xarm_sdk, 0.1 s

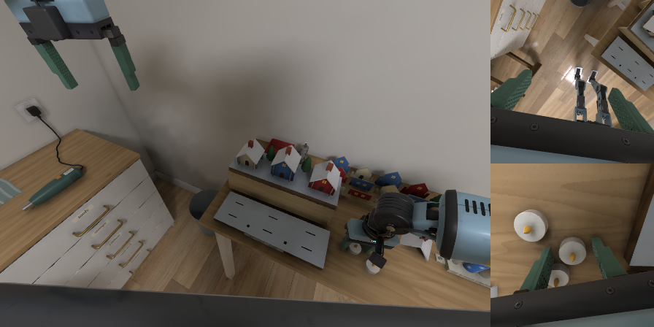R 368 -317 816, 1 0 -100, 14 99 1, 56. L 471 287 1261, 1 0 -100, 0 -100 0, 110. Base. Camera 128 4 1416, 69 3 -72, 5 -100 0
right.set_servo_cartesian([368.3, -317.0, 815.7, 179.7, 0.6, 171.9])
right.set_gripper_position(429)
left.set_servo_cartesian([470.9, 286.6, 1261.0, 179.9, -0.3, 0.0])
left.set_gripper_position(850)
base.move(0.0, 0.0, 0.0)

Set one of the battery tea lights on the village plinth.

right.set_servo_cartesian([368.4, -317.1, 815.5, 179.7, 0.7, 171.9])
right.set_gripper_position(244)
left.set_servo_cartesian([470.9, 286.5, 1260.6, 179.9, -0.3, 0.0])
base.move(0.2, 0.0, 0.0)
